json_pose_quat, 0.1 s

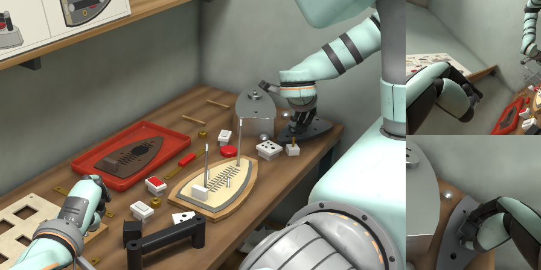R 432 -504 27, 20 -9 -97, -13 -99 7, 27, tips 13 21 104, 20 60 106, 5 60 105. L 452 129 166, 33 -78 -53, -20 49 -85, 0, tips 18 -37 67, 15 -39 104, 5 -37 62. Base. Camera -43 596 650, 50 -72 -49, -82 -58 3
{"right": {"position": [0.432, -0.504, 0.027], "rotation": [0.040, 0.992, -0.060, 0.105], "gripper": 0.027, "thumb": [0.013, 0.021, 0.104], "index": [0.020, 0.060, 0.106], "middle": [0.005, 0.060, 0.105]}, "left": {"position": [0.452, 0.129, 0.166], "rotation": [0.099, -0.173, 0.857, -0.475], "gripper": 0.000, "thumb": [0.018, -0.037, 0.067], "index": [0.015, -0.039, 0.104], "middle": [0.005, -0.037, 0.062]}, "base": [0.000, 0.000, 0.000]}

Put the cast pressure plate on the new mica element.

{"right": {"position": [0.432, -0.503, 0.045], "rotation": [0.049, 0.992, -0.055, 0.100], "gripper": 0.012, "thumb": [0.017, 0.054, 0.089], "index": [0.017, 0.036, 0.098], "middle": [0.004, 0.046, 0.099]}, "left": {"position": [0.451, 0.130, 0.166], "rotation": [0.099, -0.173, 0.856, -0.476], "index": [0.015, -0.039, 0.105], "middle": [0.005, -0.036, 0.062]}}
